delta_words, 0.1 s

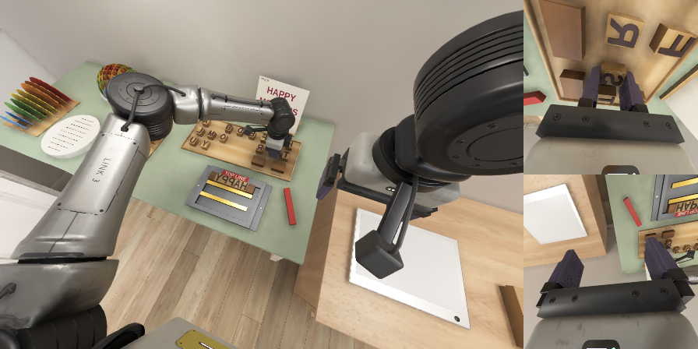R 146 250 94, 0 100 0, -93 0 36, 94. L 51 535 387, 0 100 0, 32 0 95, 31. Camera 568, 0 88 47, 100 0 0

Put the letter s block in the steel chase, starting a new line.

R right 0 L left 12 up 28 near 8 tipaway 0 close 6
